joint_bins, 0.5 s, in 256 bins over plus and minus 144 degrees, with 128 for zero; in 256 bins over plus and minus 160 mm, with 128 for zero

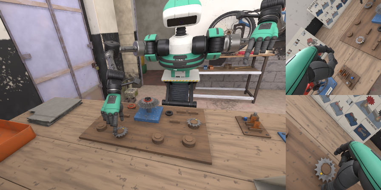R joints 111 46 -115 84 78 -41 37, 657 -225 69, 2 1 -100, 99 17 2, 56, tips 15 -2 124, 15 96 126, 6 44 74, -10 40 66, -21 39 60. L joints 102 94 -61 127 104 -79 12, 395 300 281, 0 -1 -100, -91 42 0, 0, tips 33 -78 94, 29 -110 122, 6 -40 64, -10 -38 59, -22 -37 54. Torso joints 215. Base. Camera 1054 43 421, -85 -31 -43, -29 95 -10

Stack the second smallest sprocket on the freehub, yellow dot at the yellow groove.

126 127 128 127 126 130 130 150 128 128 128 128 128 128 128 128 128 128 128 128 128 128 128 128 128 128 128 128 128 128 0 128 128 128 128 128 128 128 128 128 128 128 128 128 128 128 128 128 128 128
